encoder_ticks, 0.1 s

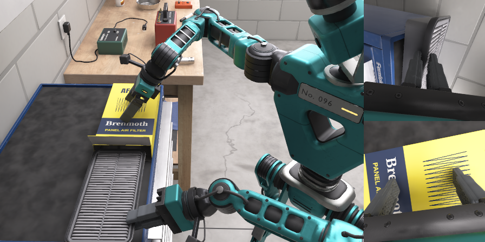R joints 86 110 -84 134 -119 80 72, 322 -496 78, 39 -39 -83, -71 -71 0, 94. L joints 78 9 -94 87 20 -38 -24, 556 -165 57, 65 -65 -39, 25 -31 92, 14. Torso joints 228. Camera 823 258 698, -55 -57 -60, -72 69 0
3027,3302,1098,3577,693,2953,2868,94,2938,2149,984,3040,2272,1620,1771,14,228

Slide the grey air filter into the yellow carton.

3025,3301,1093,3575,697,2950,2867,94,2940,2138,982,3042,2277,1610,1769,0,228
